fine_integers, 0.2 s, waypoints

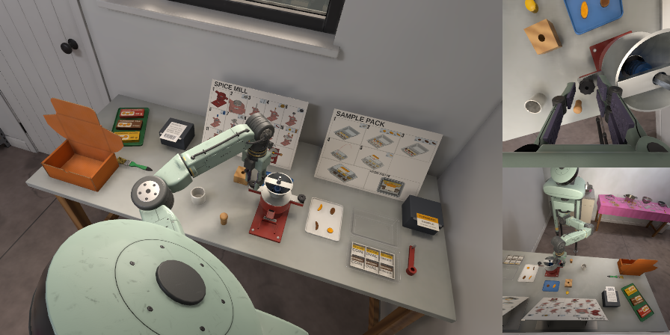R 752 47 154, 0 0 -100, -34 -94 0, 36. Base. Camera 60 -94 1004, 65 15 -74, 30 -95 7
75224,4661,15388,30901,-5448,44,3649,0,0,0

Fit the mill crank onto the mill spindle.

75292,4387,19088,30918,-5451,349,3648,-2,-1,-1
